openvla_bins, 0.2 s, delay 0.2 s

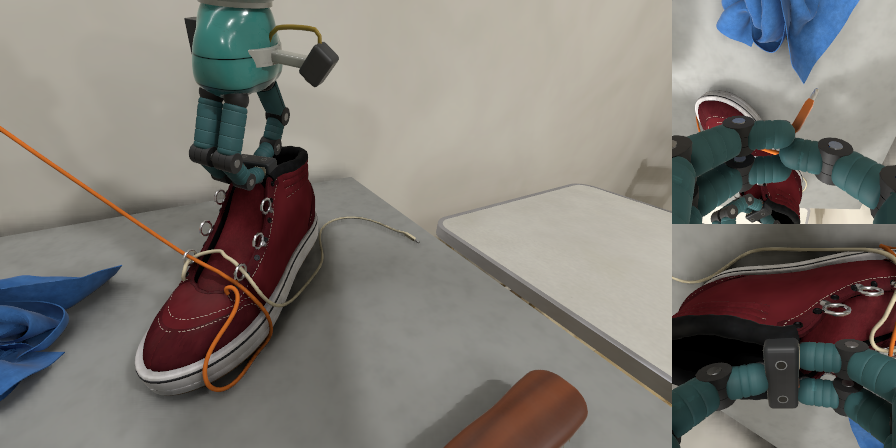R -87 -55 317, -8 75 65, -34 59 -73, 12, tips 0 -16 129, 12 14 131, -12 13 131. L -301 -95 215, 20 79 58, -41 -47 78, 0, tips 0 6 129, 12 -2 130, -12 -3 130. Base. Head -12 30. Camera 1059, 0 -86 -50

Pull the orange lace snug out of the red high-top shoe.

128 128 128 128 128 128 0 128 128 128 128 128 128 128 128 128 114 116 123 135 117 130 0 128 128 128 128 128 128 128 128 128 128 128 128 128 128
